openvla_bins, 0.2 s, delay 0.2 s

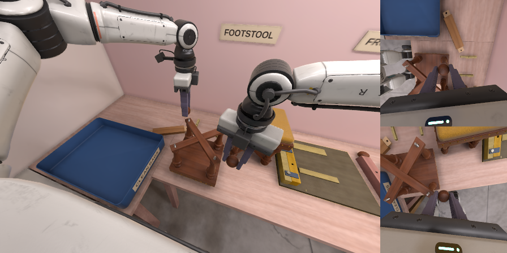R 133 107 398, 0 70 72, 80 43 -42, 36. L -17 -68 528, 0 70 71, 17 -70 69, 36. Base. Camera 1312, 0 -70 -72

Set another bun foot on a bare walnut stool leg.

116 112 123 127 86 84 51 128 128 128 128 128 128 52 128 128 128
